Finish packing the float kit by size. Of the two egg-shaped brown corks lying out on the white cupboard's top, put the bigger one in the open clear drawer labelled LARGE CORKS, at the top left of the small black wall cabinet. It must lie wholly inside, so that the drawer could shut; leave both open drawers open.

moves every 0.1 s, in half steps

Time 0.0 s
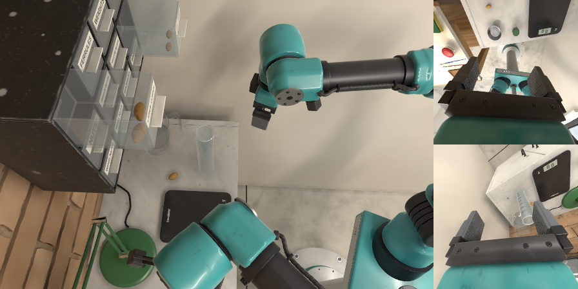C562 R531659358500600500463500407094 L490659260500600500537500593094

hold
R490504495500498500500
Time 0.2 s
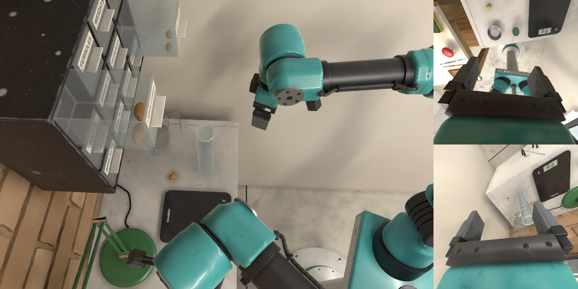C562 R531659358500600500464500407094 L490659260500600500537500593094

R475510484500494500495
R458520473504482502500
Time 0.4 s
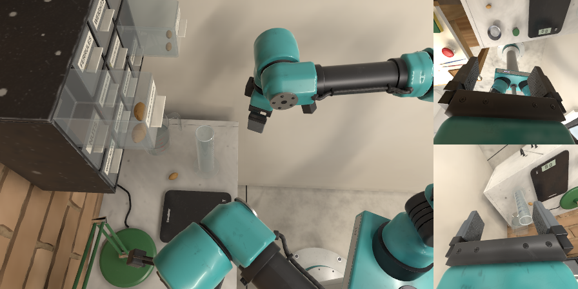C562 R527660356500600500467500406090 L490659260500600500537500593094

R443526466506466504489
R435530465508450503500
